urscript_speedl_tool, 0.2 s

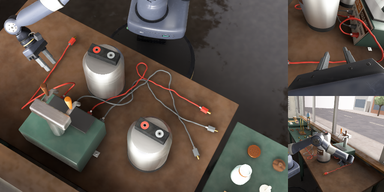R -368 1506 829, 59 65 -48, -27 -40 -88, 46. Camera 1590, 3 91 41, 100 -3 0

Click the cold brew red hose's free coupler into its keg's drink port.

speedl(in_tool([0.025, -0.070, -0.010, 0.25, -0.27, 1.01]), a=5)
rq_move(148)
